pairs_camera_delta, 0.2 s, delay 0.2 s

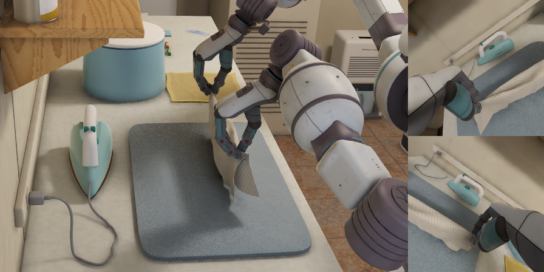R 24 -130 1755, 0 88 47, -99 7 -13, 0, tips 24 54 151, 30 74 153, 5 61 155. L 70 26 1458, 0 88 47, 99 -6 13, 0, tips 22 -45 151, 30 -64 153, 6 -58 153. Camera 851, 6 -89 -46

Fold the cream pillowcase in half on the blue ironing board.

R: position x=-58 y=+51 z=+17 rotation rx=+1.8 ry=+5.8 rz=-11.1 grip=+1 thumb thumb_x=-1 thumb_y=+7 thumb_z=-2 index index_x=+0 index_y=-2 index_z=+0 middle middle_x=+1 middle_y=-5 middle_z=-3 | L: position x=-58 y=+52 z=+17 rotation rx=+1.8 ry=+5.7 rz=-10.8 thumb thumb_x=+0 thumb_y=-7 thumb_z=-2 index index_x=+0 index_y=+4 index_z=-2 middle middle_x=+0 middle_y=+2 middle_z=-1
